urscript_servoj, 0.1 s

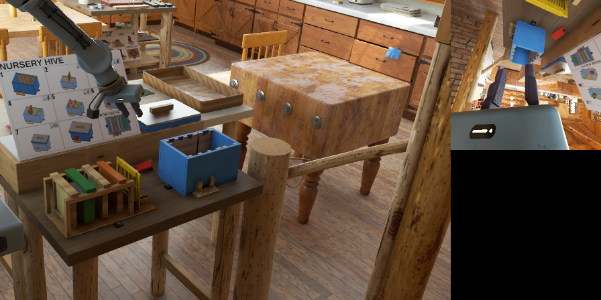R joints 10 9 5 126 3 18 -47, 511 -33 319, 50 1 -87, -44 87 -25, 33. Torso joints 580. Base. Camera -177 -1152 852, 63 65 -43, 75 -65 10
servoj([0.1793, 0.1544, 0.0924, 2.1998, 0.0605, 0.3136, -0.8216])
rq_move(138)
set_torso([0.580])
set_base([0.000, 0.000, 0.0000])

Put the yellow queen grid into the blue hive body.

servoj([0.3109, 0.2297, 0.2389, 2.3228, 0.1108, -0.0412, -1.0193])
